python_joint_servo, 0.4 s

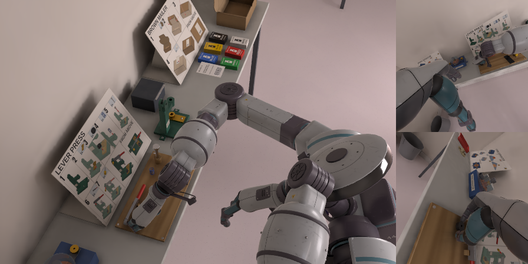R joints 113 45 -77 117 51 -67 13, 759 -67 21, 33 -24 -91, 59 81 0, 15, tips 21 33 153, 23 83 155, 9 55 93. L joints 161 45 -62 141 110 -107 99, 391 88 346, 0 0 -100, -100 0 0, 119, tips 21 14 152, 30 -130 154, 6 -130 154. Torso joints 278. Base. Camera 497 734 1460, 4 -65 -76, -100 -6 -1
right.servo_j([1.977, 0.779, -1.348, 2.045, 0.896, -1.175, 0.235])
right.gripper.move(0.015)
right.move_thumb(0.021, 0.033, 0.153)
right.move_index(0.023, 0.083, 0.155)
right.move_middle(0.009, 0.055, 0.093)
left.servo_j([2.810, 0.785, -1.090, 2.467, 1.917, -1.871, 1.728])
left.gripper.move(0.119)
left.move_thumb(0.021, 0.014, 0.152)
left.move_index(0.030, -0.130, 0.154)
left.move_middle(0.006, -0.130, 0.154)
torso.move(0.278)
base.move(0.000, 0.000, 0.000)

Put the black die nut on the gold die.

right.gripper.move(0.000)
right.move_thumb(0.021, 0.037, 0.153)
right.move_index(0.023, 0.077, 0.154)
right.move_middle(0.009, 0.054, 0.092)
